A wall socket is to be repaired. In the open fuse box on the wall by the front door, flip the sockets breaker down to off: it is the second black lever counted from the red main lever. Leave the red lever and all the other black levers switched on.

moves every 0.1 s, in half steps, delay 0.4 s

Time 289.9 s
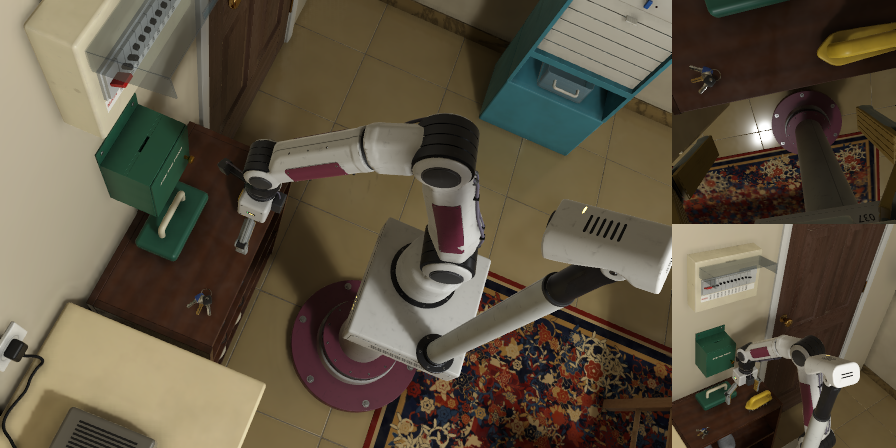C566 R515820380500600500535500594144

hold
R499494498501500502500
R496482498502500506500
R489460496504500515500
R485436494506498524500
R478414492510498533500
R474396490512498539500
R470386488515498542500
R470380488513498543500
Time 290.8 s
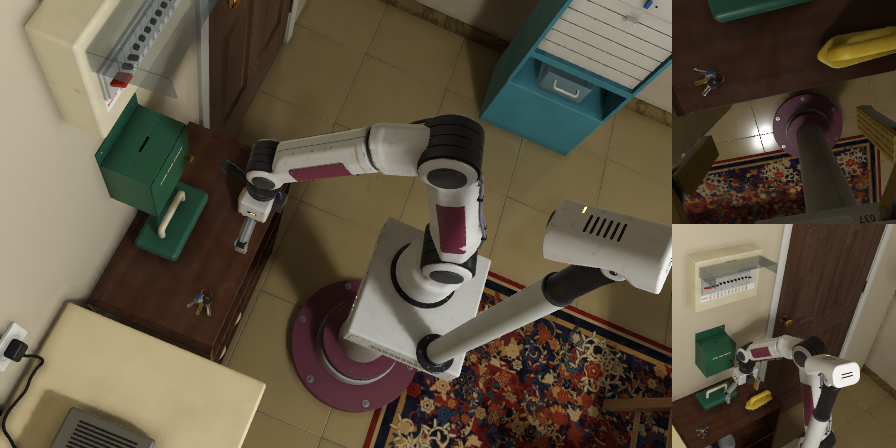C566 R514817379496600501535500594144

R467380487513498543500
R467380487513498543500
R467380487513498543500
R469380489512498544500
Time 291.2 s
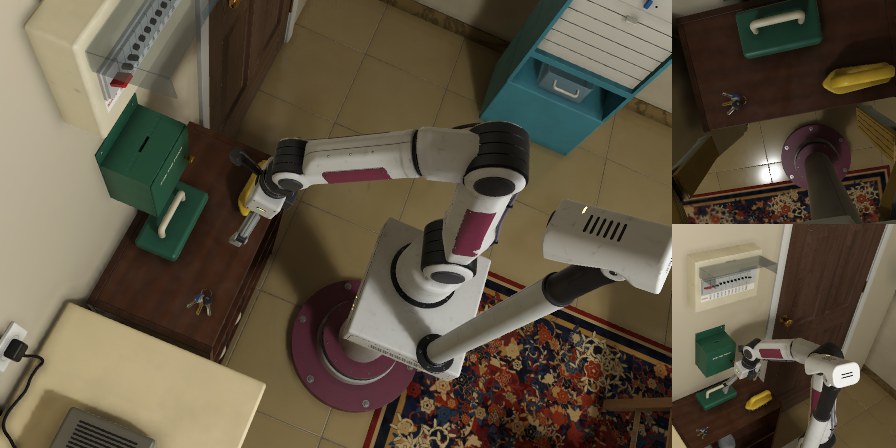C566 R510799378474596508533501594144

R469380489512498544500
R467380487514498545500
R466380489514498545500
R466380489514498545500
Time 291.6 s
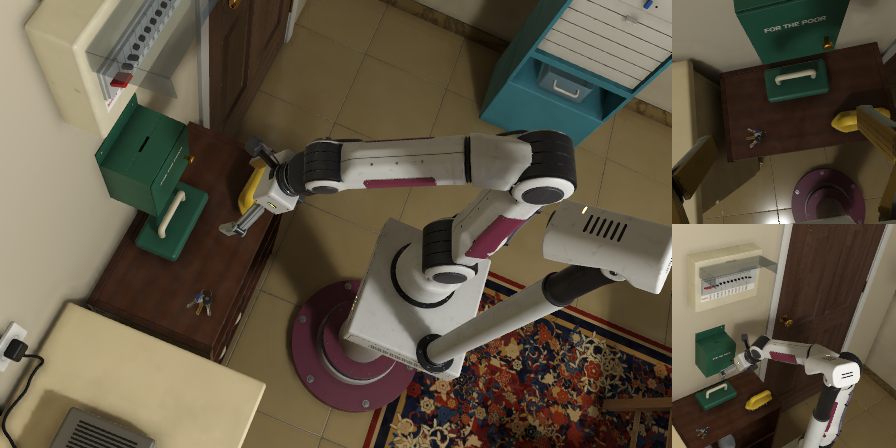C566 R504777376449585516532501595144

R467382490513498543500
R467386490512498541500
R467392490511498540500
R469400493511498537500
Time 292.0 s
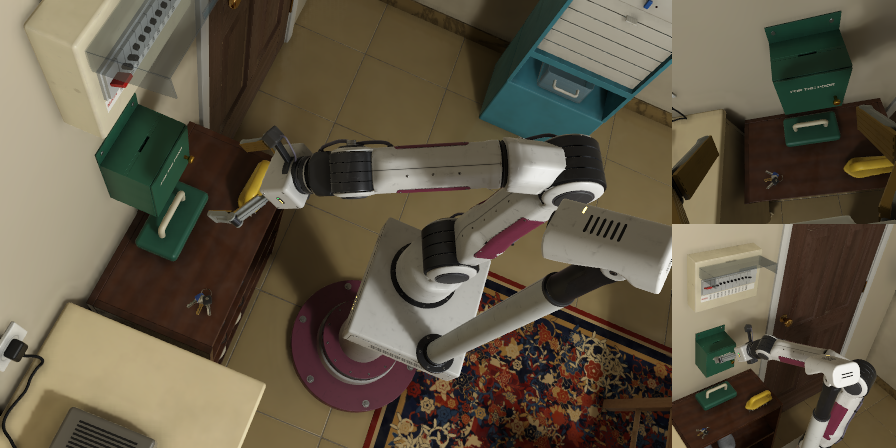C566 R498755373428566522530502595144

R469404493511498537500
R471406495511498537500
R469406493510498535500
R468406495511500534500
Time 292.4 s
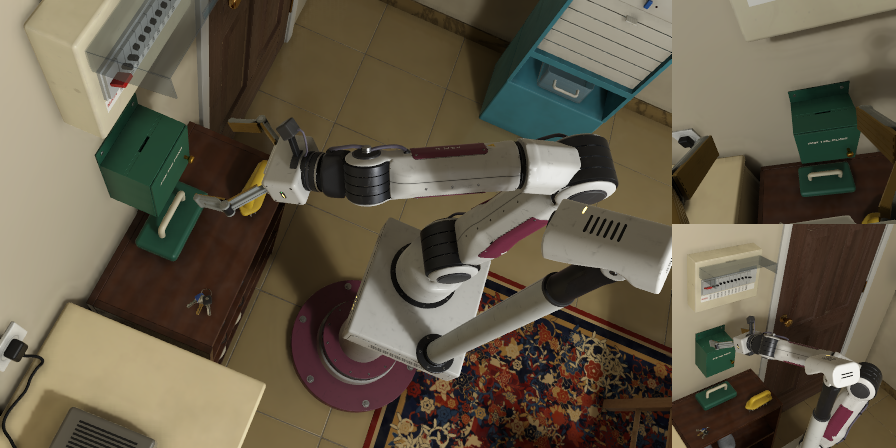C566 R492734372414543525529502596144

R465408497511500534500
R462410497511498534500
R462416499511498534500
R460424501509498531500
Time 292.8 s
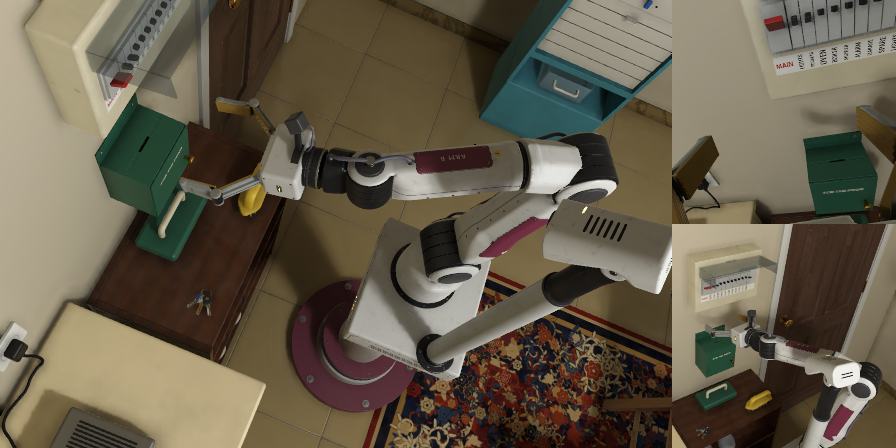C566 R487717371406522527528502596144

R466442501507498525500
R474462502505500519500
R484480502504500512500
hold
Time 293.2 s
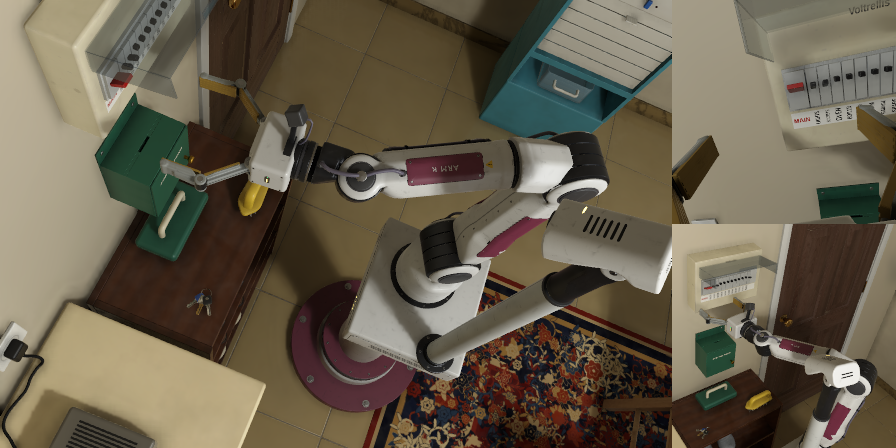C566 R480701370404500527527500596144

hold
hold
R497500500
R488500501
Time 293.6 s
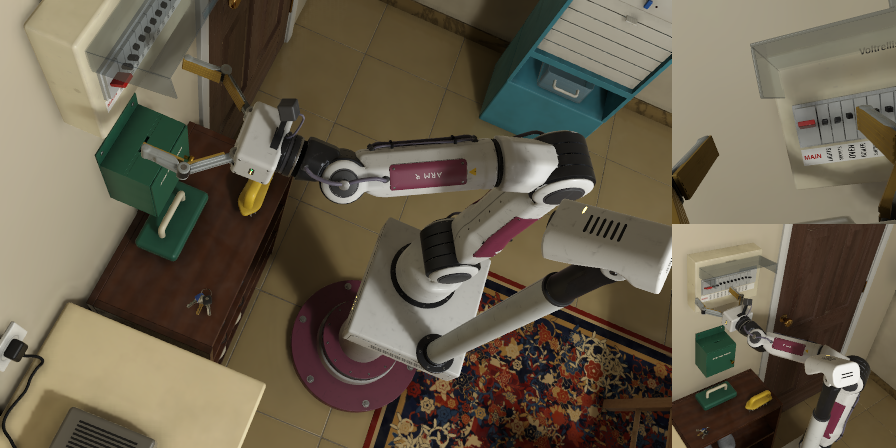C566 R475693371404487526526500596144

R477500503500498500500
R461500505
R448500508
R441500508
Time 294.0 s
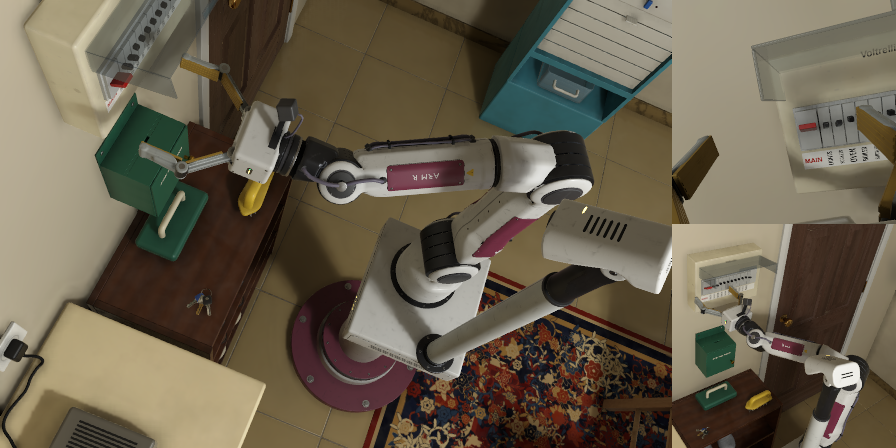C566 R474692371404486526526500597144

R443498509500498500500
R452500507
R462500507
R475502507
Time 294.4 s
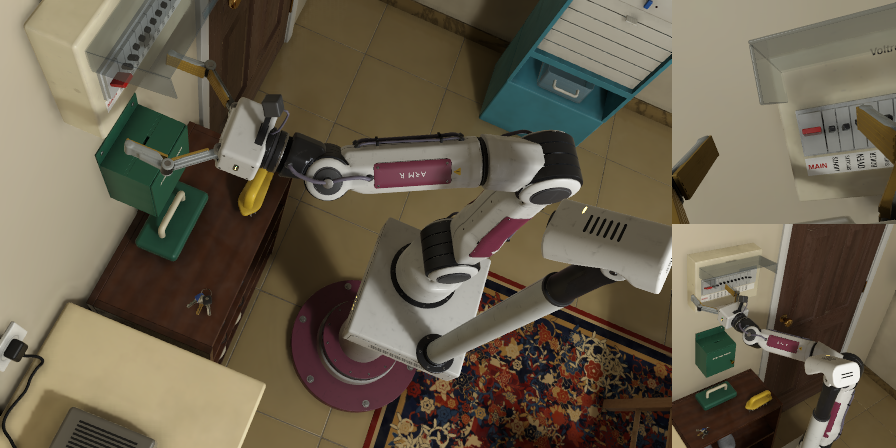C566 R468692371404486525525500597144

R484506505
R494514502
R497522500
R500526500
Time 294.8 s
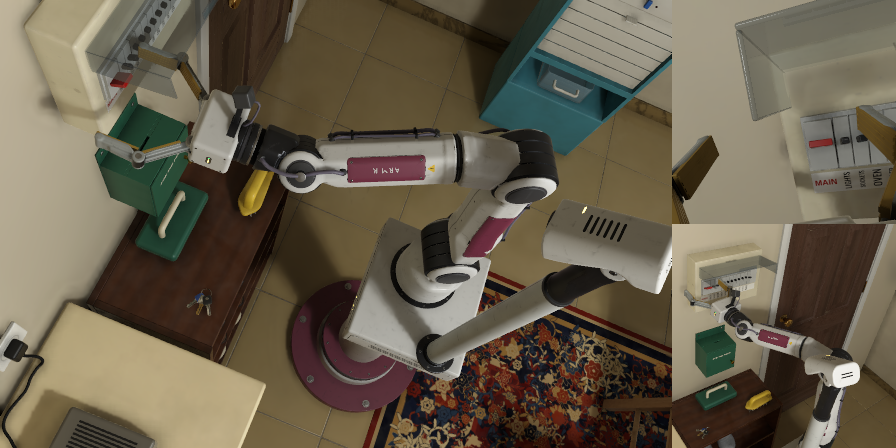C566 R459692373404486524524500597144

R500526500
R500534500
R497540500
R496536501
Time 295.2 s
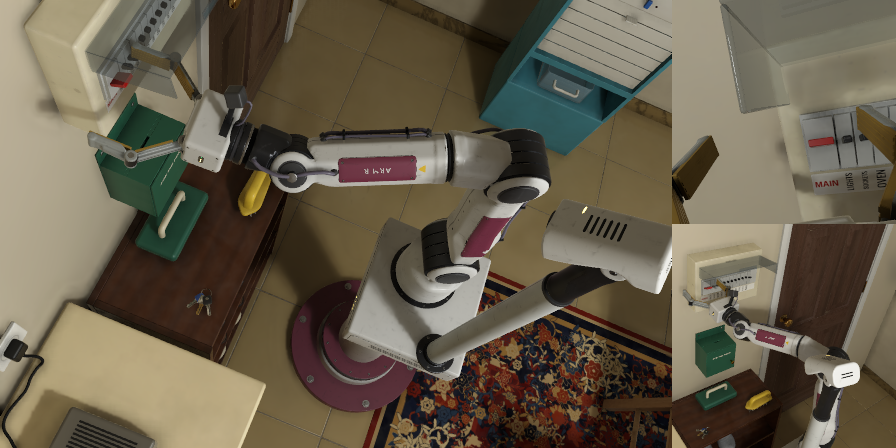C566 R457694374404486524525500597144

hold
hold
hold
R502498499
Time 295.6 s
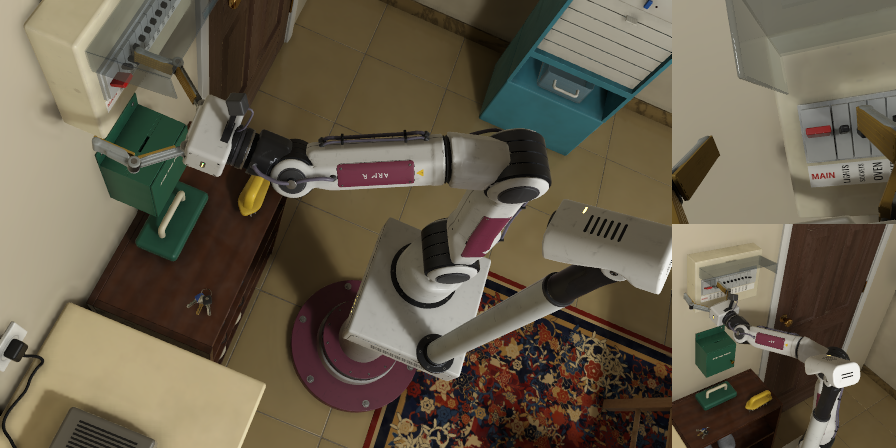C566 R457698374404486524525498597144

R510488497
R531482491
R556480484
R580484479
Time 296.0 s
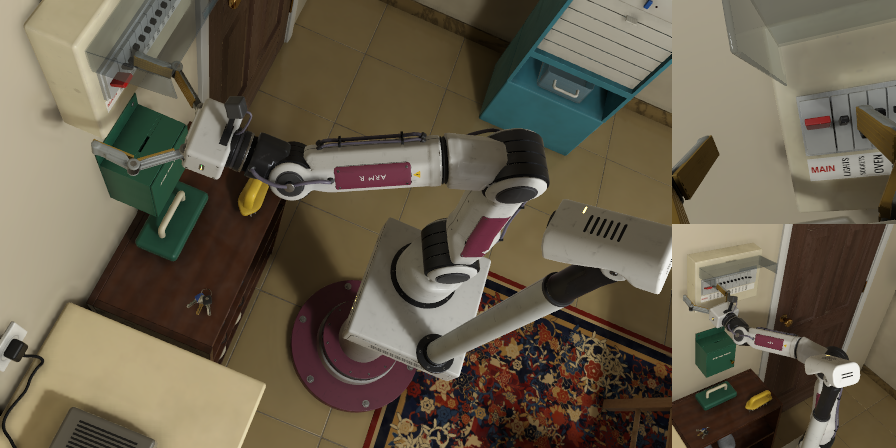C566 R457699374404485524525498597144

R594488475
R596490473
R587492475
R565494482
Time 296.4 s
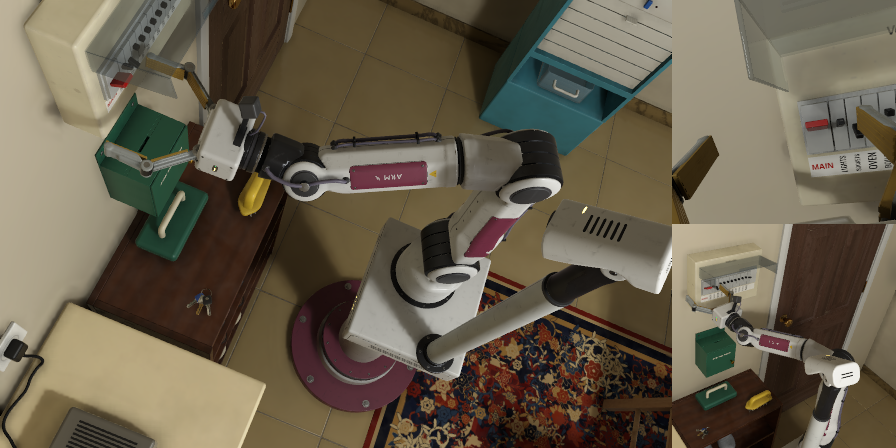C566 R463696372404486524525500597144

R544496488
R521498494
hold
R502500499
